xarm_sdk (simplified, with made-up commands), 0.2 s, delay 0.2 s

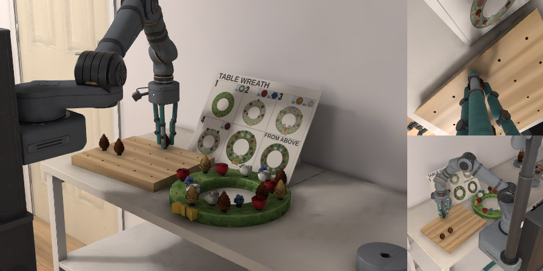R 563 99 55, 0 0 -100, 13 -99 0, 31. Camera -645 -1271 649, 68 67 -30, 70 -71 1
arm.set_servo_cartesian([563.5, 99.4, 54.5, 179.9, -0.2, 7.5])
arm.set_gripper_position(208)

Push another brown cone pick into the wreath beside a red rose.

arm.set_servo_cartesian([563.7, 98.1, 85.2, 180.0, -0.2, 7.6])
arm.set_gripper_position(169)
